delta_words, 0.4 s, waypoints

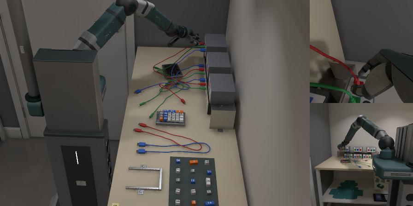R 251 1038 1957, 75 66 -2, 13 -12 98, 14, tips 15 27 124, 15 69 126, 6 42 73. Base. Camera 1184, 0 60 80, 100 0 0

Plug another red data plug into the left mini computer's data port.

R left 10 down 1 tipaway 0 close 1t500500500i500498500m499501501 B500500500
